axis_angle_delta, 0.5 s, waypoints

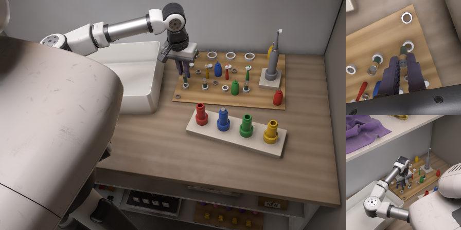R 697 -26 101, 1 -1 -100, 0 100 -1, 13. Base. Camera 52 -391 800, 51 36 -78, 40 -90 -16

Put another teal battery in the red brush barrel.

position: -13.3 -11.2 7.1; rotation: 0.33 0.94 -0.12 0.2; gripper: 0.0
base: 0.0 0.0 0.0
